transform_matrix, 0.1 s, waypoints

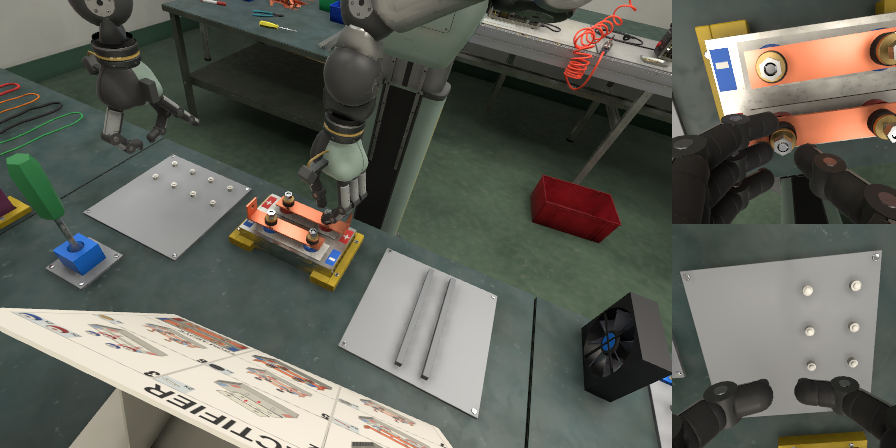R 554 -303 127, 1 0 -100, -100 1 -1, 13, tips 0 -16 129, 23 102 129, 0 14 130, -23 101 130. L 482 38 99, 1 -2 -100, -20 -98 2, 14, tips 0 16 144, 23 -13 146, 0 -15 146, -23 -13 146. Base. Camera 903 200 517, -66 -23 -72, -44 89 12
right matrix: -0.013 -1.000 0.009 0.554 -1.000 0.013 0.000 -0.303 0.000 -0.009 -1.000 0.127; gripper: 0.013; thumb: 0.000 -0.016 0.129; index: 0.023 0.102 0.129; middle: 0.000 0.014 0.130; ring: -0.023 0.101 0.130
left matrix: 0.979 -0.205 0.012 0.482 -0.204 -0.979 -0.020 0.038 0.016 0.017 -1.000 0.099; gripper: 0.014; thumb: 0.000 0.016 0.144; index: 0.023 -0.013 0.146; middle: 0.000 -0.015 0.146; ring: -0.023 -0.013 0.146
base: 0.000 0.000 0.000

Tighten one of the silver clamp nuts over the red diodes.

right matrix: -0.019 -1.000 0.008 0.554 -1.000 0.019 -0.003 -0.304 0.003 -0.008 -1.000 0.127; thumb: 0.000 -0.017 0.129; index: 0.023 0.103 0.129; ring: -0.023 0.102 0.129
left matrix: 0.953 0.301 0.016 0.481 0.301 -0.953 -0.013 0.038 0.011 0.018 -1.000 0.099; index: 0.023 -0.014 0.146; middle: 0.000 -0.016 0.146; ring: -0.023 -0.015 0.147
